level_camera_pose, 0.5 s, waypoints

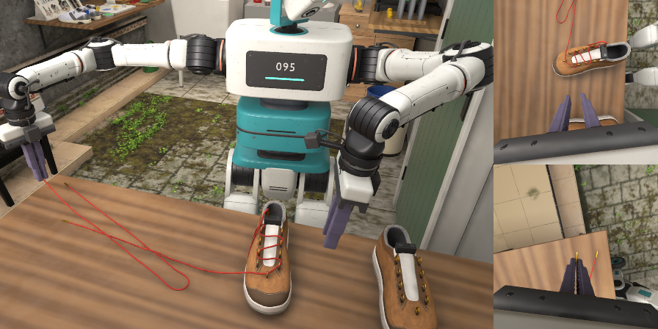R -563 616 886, 0 100 0, 61 0 80, 5. L 170 529 561, -14 99 2, 13 0 99, 24. Base. Camera 695, 1 54 84, 100 -1 0
R359654471500600500561500580005 L543632390486599502513500599024 B500500500

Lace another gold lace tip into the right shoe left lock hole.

R349654457499600500549501587006
